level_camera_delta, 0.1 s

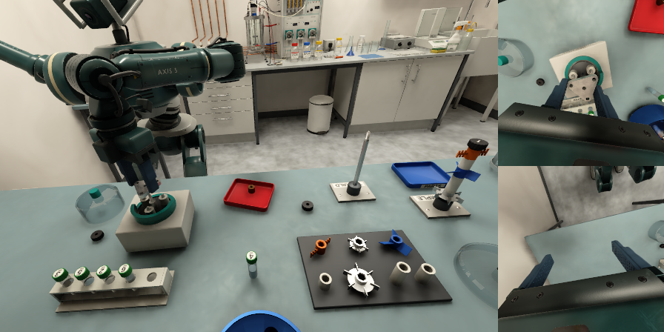R -806 120 543, 0 100 0, 100 0 3, 110. L -240 277 358, 0 100 0, 90 0 -44, 49. Base. Camera 1203, -4 57 82, 100 7 0

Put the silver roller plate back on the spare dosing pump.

L500513500500500500491 B500500500
